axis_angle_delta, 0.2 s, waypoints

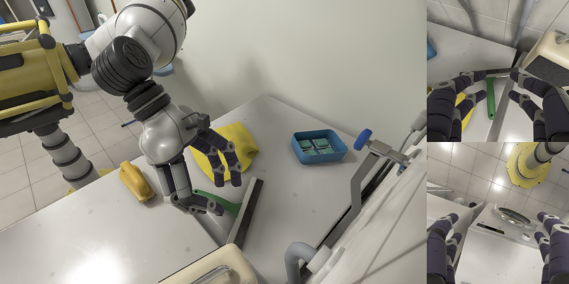R 568 -163 964, 0 0 -100, -48 88 0, 202, tips 30 -117 235, 29 116 235, -29 116 235, -29 -116 235. L 946 440 956, 53 26 -81, 45 -89 1, 60, tips 29 43 234, 29 -43 234, -29 -43 234, -29 42 234. Camera 1188 292 1396, -62 37 -69, 54 84 -4

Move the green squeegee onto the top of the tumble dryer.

right position: 0.0 0.0 0.0; rotation: 0.87 0.43 0.26 0.1
left position: 1.4 3.0 -1.4; rotation: 0.24 0.01 0.97 4.1; gripper: 6.0; thumb: 0.0 0.0 0.0; index: 0.0 0.0 0.0; middle: 0.0 0.0 0.0; ring: 0.0 0.0 0.1
